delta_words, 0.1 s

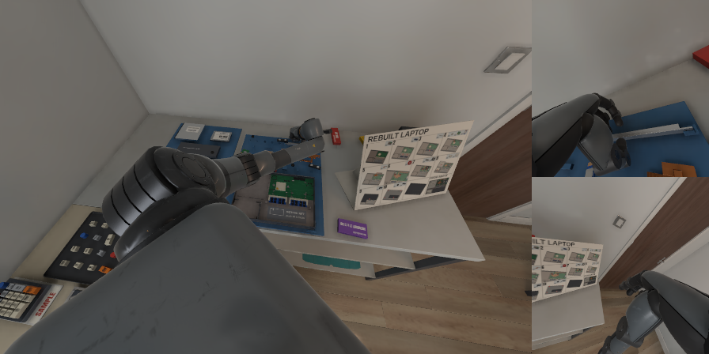R 555 232 109, 0 100 0, 74 0 68, 96, tips 17 -13 122, 29 106 123, 6 107 125, -18 107 121. L 166 639 664, 1 100 6, 29 5 -95, 10, tips 17 -28 107, 26 -65 109, 6 -44 75, -13 -40 67. Base. Head 48 55. Camera 662, 0 82 58, 100 0 0

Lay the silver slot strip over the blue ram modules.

R right 0 L down 10 near 1 tipaway 0t500500500i501500500m500500500r500500500 E500500
